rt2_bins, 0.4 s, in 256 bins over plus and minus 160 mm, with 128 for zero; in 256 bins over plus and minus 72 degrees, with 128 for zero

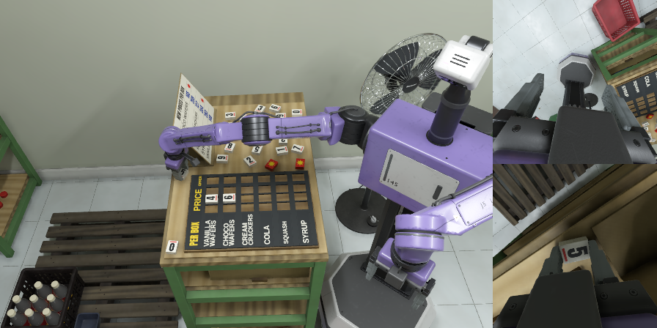R 359 -764 34, -10 -10 -99, -94 -31 13, 44. L 500 100 404, 0 0 -100, 0 -100 0, 94. Base. Camera 984 149 1262, -49 -45 -75, -64 77 -5

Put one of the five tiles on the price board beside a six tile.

0 129 131 141 129 128 130 165 128 128 128 128 128 128 0 128 128 128
